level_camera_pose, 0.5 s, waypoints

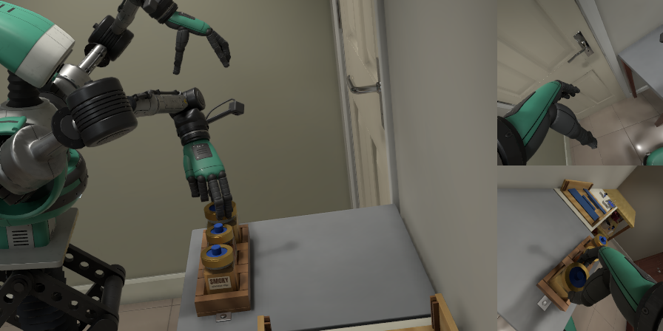R -147 613 1397, 0 100 0, 27 0 -96, 59, tips 15 10 124, 24 84 125, 6 84 125, -10 43 56, -22 42 51. L -170 402 1748, 0 100 0, -100 0 -8, 96, tips 15 12 123, 21 -106 124, 4 -106 125, -13 -107 122, -28 -104 102. Base. Camera 1623, -5 36 93, 99 14 0
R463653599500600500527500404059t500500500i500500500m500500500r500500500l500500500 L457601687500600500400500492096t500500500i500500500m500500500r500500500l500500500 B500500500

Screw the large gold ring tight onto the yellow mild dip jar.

R464653599501600500456500410061t500499500i500502500m500501500
